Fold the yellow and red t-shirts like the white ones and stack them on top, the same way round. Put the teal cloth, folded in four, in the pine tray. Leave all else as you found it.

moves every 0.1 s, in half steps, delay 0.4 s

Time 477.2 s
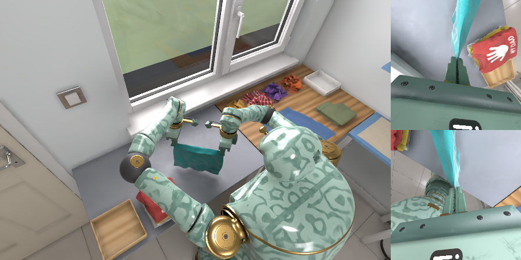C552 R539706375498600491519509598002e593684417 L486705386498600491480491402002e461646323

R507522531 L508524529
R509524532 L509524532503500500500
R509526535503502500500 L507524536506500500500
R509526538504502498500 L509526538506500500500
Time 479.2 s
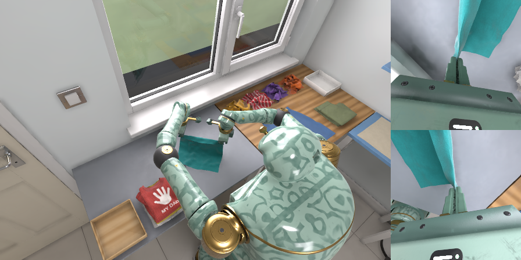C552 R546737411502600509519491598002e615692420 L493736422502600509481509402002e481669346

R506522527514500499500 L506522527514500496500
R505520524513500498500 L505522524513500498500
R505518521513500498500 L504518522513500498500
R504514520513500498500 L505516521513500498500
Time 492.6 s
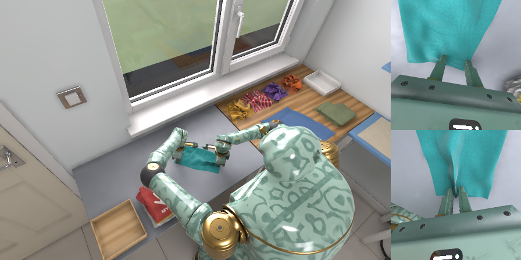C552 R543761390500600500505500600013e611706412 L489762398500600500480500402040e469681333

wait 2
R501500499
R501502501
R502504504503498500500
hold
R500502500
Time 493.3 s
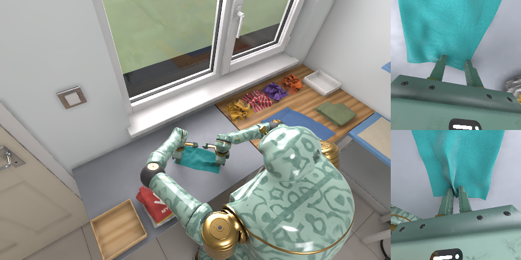C552 R543762391500600500505500600013e612706413 L489762398500600500480500402040e469681333

hold
R501504499
hold
R500500497500500500504
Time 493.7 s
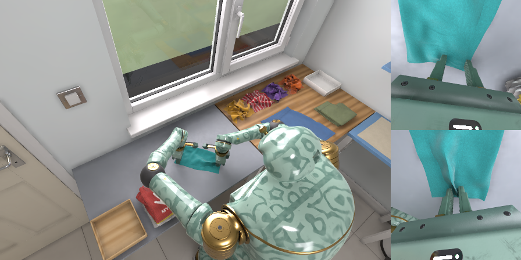C552 R543763391500600501504499600013e612706413 L489762398500600500480500402040e469681333

R500494497
R500494494500500500504
R500498494
R500504494500500500505
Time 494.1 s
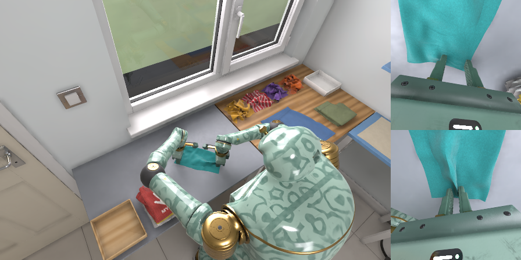C552 R543763391500600501504499600013e612707412 L489762398500600500480500402040e469681333

R500504494
R500504494500500500505
R500502494
R500502494500500500505
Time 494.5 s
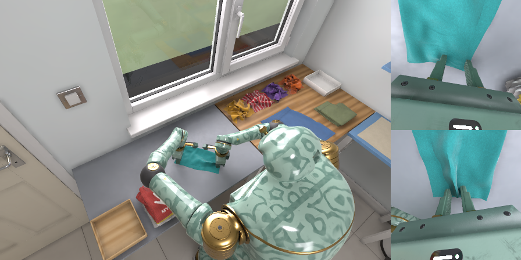C552 R543763390500600501504499600026e611706412 L489762398500600500480500402040e469681333

R501502493
R501504493500500500505
R500502492
R500502492500500500505
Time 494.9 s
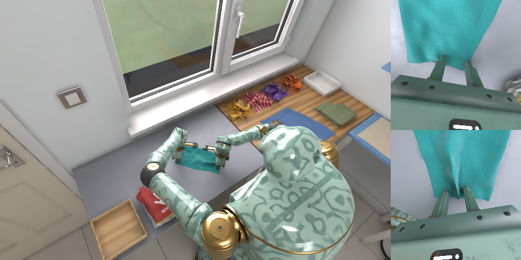C552 R543764389500600501504499600036e611707412 L489762398500600500480500402040e469681333

R500502492
R501504493500500500505
R501502493
hold
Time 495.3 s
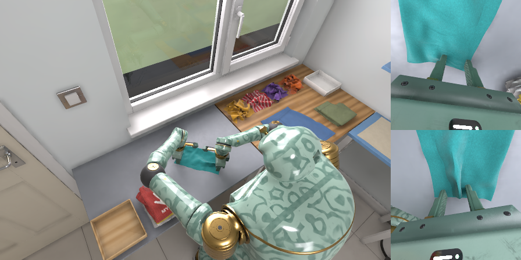C552 R543764388500600501504499600045e611707412 L489762398500600500480500402040e469681333

hold
R500502497
hold
hold
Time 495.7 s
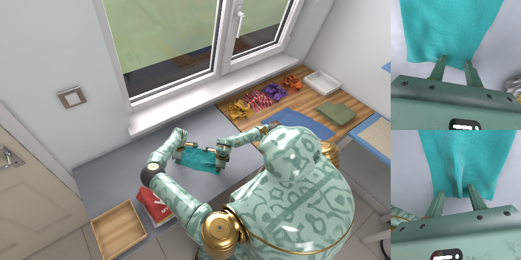C552 R543764387500600501504499600050e611708411 L489762398500600500480500402040e469681333

R501494499497502500500
R501486499494502500490
R500484503497502500492
R500486506500500500492
R500490508
R501494511500500500482
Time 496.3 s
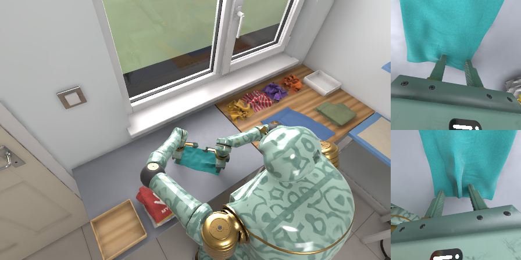C552 R543763386500600500505500600050e610708411 L489762398500600500480500402040e469681333

R501500511
R502506510
R502510504
R501512501
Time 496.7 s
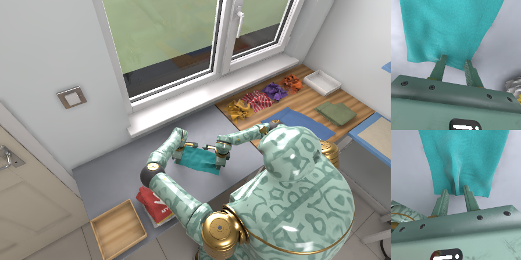C552 R543760388500600499505501600023e611706412 L489762398500600500480500402040e469681333

R500508500
hold
hold
hold
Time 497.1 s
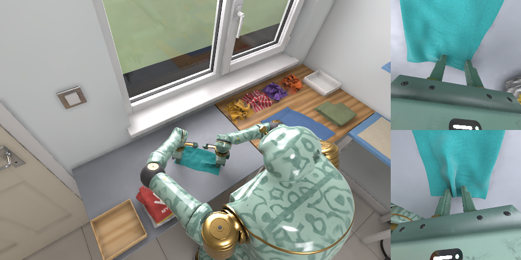C552 R543762390500600499505501600023e612706412 L489762398500600500480500402040e469681333

R501502499
hold
R500504500500498500500
R500504500
R501504499
hold
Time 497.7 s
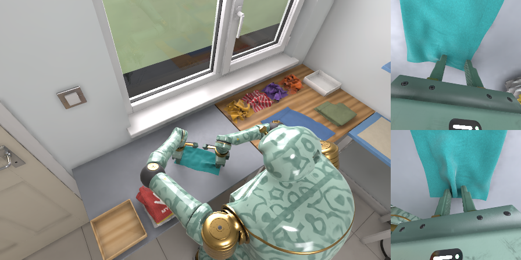C552 R543763390500600499505501600023e612707412 L489762398500600500480500402040e469681333

R500504500
R500504500500500500504
R500502497
R501502496499500501505
R501504496
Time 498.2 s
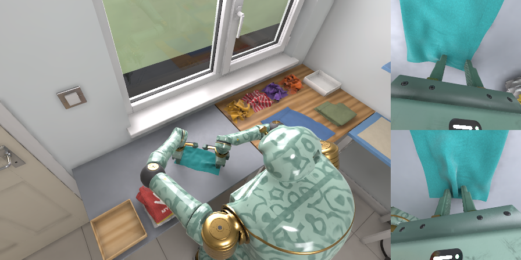C552 R543764390500600499504501600023e612707412 L489762398500600500480500402040e469681333

R501504496499500499504
R501504493
R501504493500502500506
R500502492
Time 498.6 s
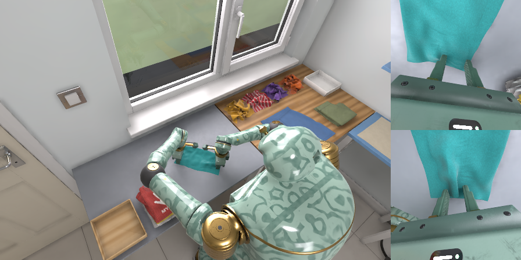C552 R543764389500600499504501600030e612707412 L489762398500600500480500402040e469681333

R501504493500500500504
R501504493
R501504493497500500505
R500504492497500500500
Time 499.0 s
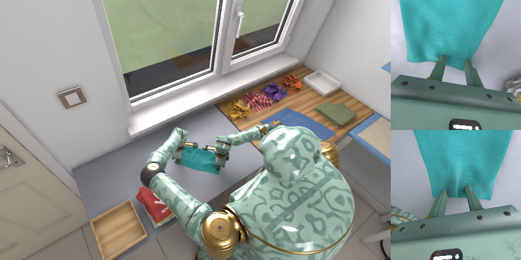C552 R543764388500600499505501600041e611708412 L489762398500600500480500402040e469681333

R500504492500500500504
R501504490
R501504493497500500504
R501502493497500500500
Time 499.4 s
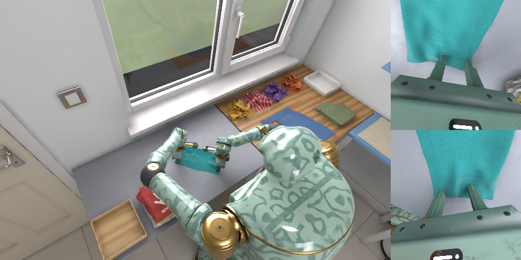C552 R543764387500600499505501600050e611708411 L489762398500600500480500402040e469681333

R501504493
hold
hold
hold
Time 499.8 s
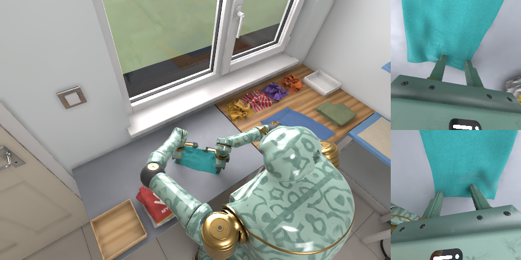C552 R543764386500600499505501600058e611708411 L489762398500600500480500402040e469681333

R501498499499498499497 L500496500
R503490500 L500490503
R504484501500498500500 L500484503
R503478503 L501480501497500500500
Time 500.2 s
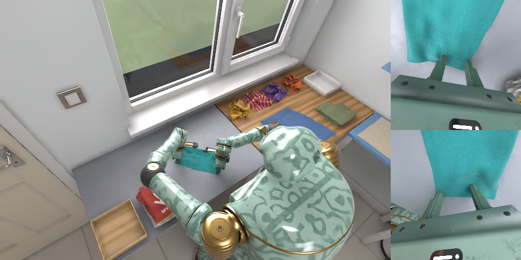C552 R543764386500600499505501600058e611708411 L489762398500600500480500402040e469681333

R503478503500496500500 L501478501
R503478506500494500494 L500478500500496500500
R503478511500490500500 L501480496500488500500
R502478518501488501497 L501480493501480499500
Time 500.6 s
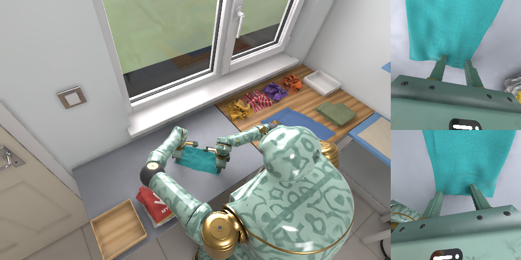C552 R543761386500600499504501600058e611707412 L489760399500600500480500402040e468680333

R501480525500486503500 L504480487501476499500
R499480531500484503497 L506480481500472497503
R495480538500482503500 L509480476499470499500
R493482540499482501496 L510482471499470499500
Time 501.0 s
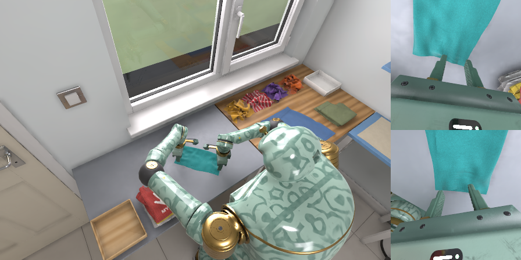C552 R544757388500600499498501600049e611704414 L489756398500600499486499401040e468678333

R489486539499482501500 L511484470500470497500
R485488535500480503500 L514486472500468497500
R482490532500474506500 L519490476501466496500
R480492528499470504500 L520494481501466496497
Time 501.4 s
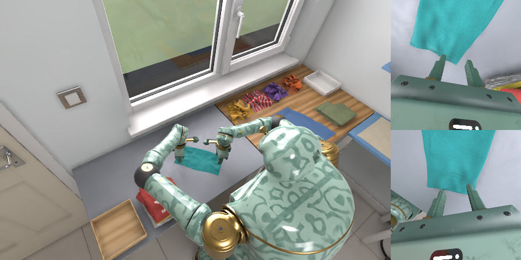C552 R543753395498600499486501599042e613700416 L491752394502600500506500400043e465676330

R478494524499468504500 L525496482501466496500
R476496524497466506497 L526494483501466496500
R478496524497464506500 L529496486503466494500
R480496522497464506500 L529498489503466494500
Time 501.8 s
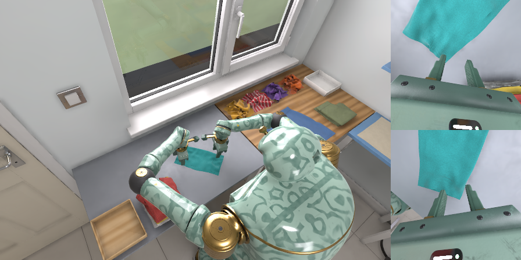C552 R539751402496600498470501595042e612697418 L494749389504600501530500405043e461676326

R481498518497466506500 L526498492504466496500
R481500515497468506500 L525498493504466496497
R479500511497468506500 L525500496504468496500
R478502510496468504497 L527504500503470497500
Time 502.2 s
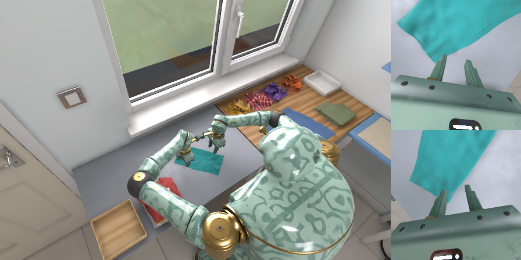C552 R535750407494600494447501585039e610694419 L500748386507600504553500415040e460678323

R476504505496470504500 L527506503503470497500
R476504503496470504500 L526506504506470497500
R479506500496472504500 L523506502506470497500
R481506497497472503500 L521506503504472498500
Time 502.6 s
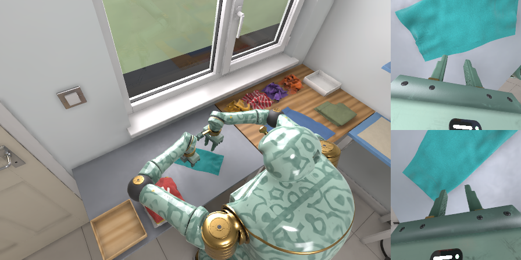C552 R530750410492599490428501570039e607692419 L505748385509599509572500430037e459682321

R486506498497476503500 L517506505503476497500
R487506496497480503500 L514506505501480499500e510524501
R490508496499482501500 L513508504503484500500e515540495
R490508496501484501500 L513508504503484500500e518552492
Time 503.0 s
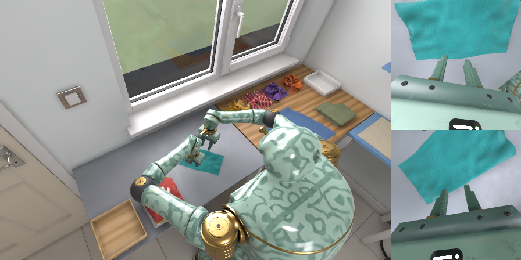C552 R525751411492599485415501553036e602691418 L510750386508599513585500448037e461686322

R493508496499486501500 L510508504503486500500e521550492
R493510496499486501500 L509510502500486500500e520544493
R493508496500488500500 L507508504500488500500e518536495
R496508496500490500500 L506508503501490501500e515530495
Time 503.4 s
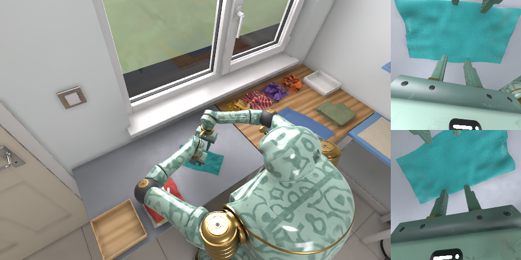C552 R523753411493598483408501539036e598691416 L513752387507598516592500460037e463691322

R497504497500490500500 L504506501501490501500e513524495
R498504496499492501500 L504506501
L503504500500496500500
hold
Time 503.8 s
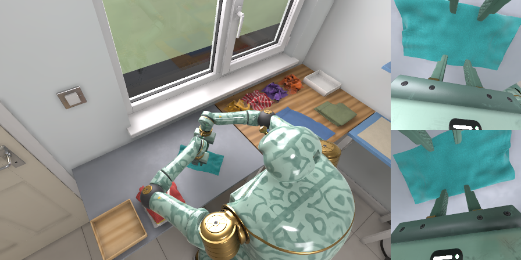C552 R521755410495598482405501530036e596691415 L514753388506598517595499469037e467701321

R500500500
L500498500
hold
R500502503 L500502503
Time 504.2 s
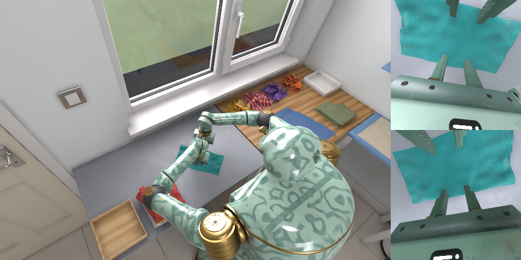C552 R521756409495598481403500526036e595692415 L515755389505598517597500474037e469704320

R500504506 L502506504503500500500
R502510507503500500500 L503512506
R502514507 L503516506
R502516504 L502516504
R500516503 L501516501
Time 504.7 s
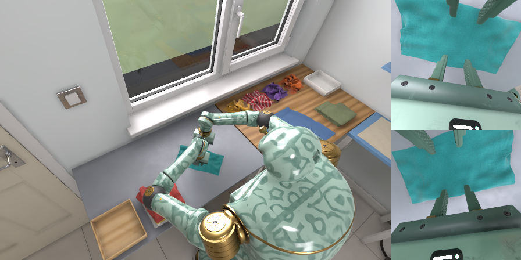C552 R521756410495598481403500526036e595692415 L515755389505598517596500474037e470704320

R500514500 L500516500
R500512500 L501514499
R501508499
hold
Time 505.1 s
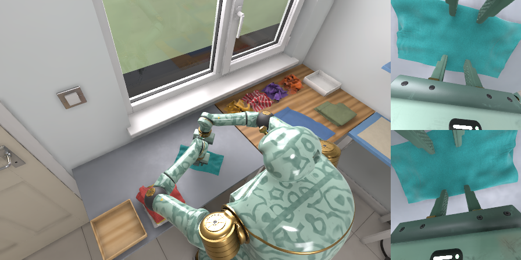C552 R521759411495598482403500526036e594693414 L515758390505598518597500474037e471706320

hold
hold
R500500500 L500500500
R500502500 L500504500
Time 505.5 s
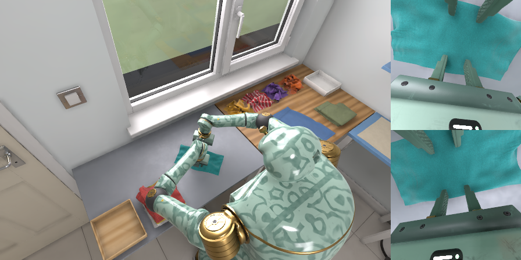C552 R521762411495598482403500526036e594694413 L515761390505598518597500474037e472707320

R500504497 L500506500
R500504497 L500506500
R501504499 L500506500
R500506500 L500506500
R500506500
